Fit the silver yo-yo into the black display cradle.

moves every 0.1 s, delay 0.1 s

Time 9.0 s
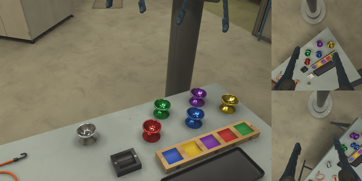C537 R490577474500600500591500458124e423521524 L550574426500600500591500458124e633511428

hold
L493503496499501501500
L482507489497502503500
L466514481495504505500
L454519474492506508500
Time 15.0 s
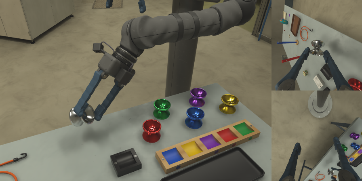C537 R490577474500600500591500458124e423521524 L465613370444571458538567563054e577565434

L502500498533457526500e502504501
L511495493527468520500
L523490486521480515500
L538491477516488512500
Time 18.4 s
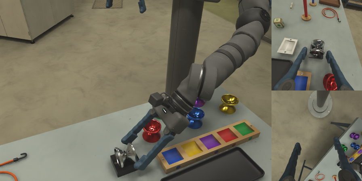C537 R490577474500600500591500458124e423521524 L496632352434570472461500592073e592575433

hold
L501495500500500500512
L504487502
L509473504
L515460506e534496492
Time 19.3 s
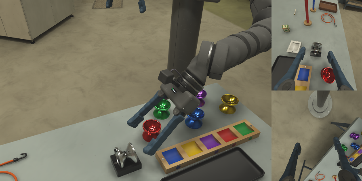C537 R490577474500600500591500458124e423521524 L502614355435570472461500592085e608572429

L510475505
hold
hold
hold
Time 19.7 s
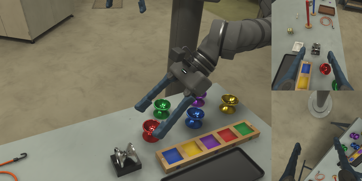C537 R490577474500600500591500458124e423521524 L506605356434570472461500592085e612569428

hold
hold
hold
hold
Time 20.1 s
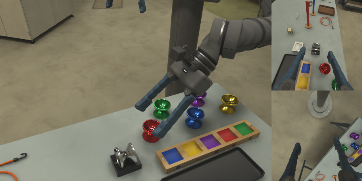C537 R490577474500600500591500458124e423521524 L506605356434570472461500592085e612569428

hold
hold
hold
hold
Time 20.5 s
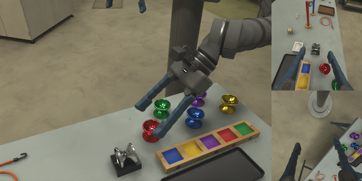C537 R490577474500600500591500458124e423521524 L506605356434570472461500592085e612569428

done
